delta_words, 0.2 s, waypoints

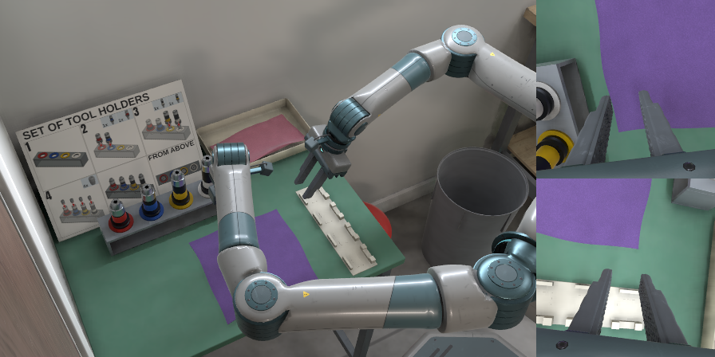R 104 1264 1028, -35 94 -2, -43 -14 89, 35. L -85 1271 929, -6 99 12, 43 14 -89, 35. Base. Camera 1366, 1 77 64, 100 -1 0

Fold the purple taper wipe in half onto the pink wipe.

R left 30 down 17 near 108 tipnear 4 tipright 3 open 4 L left 25 down 19 near 102 tipnear 5 tipright 3 open 4 B500500500
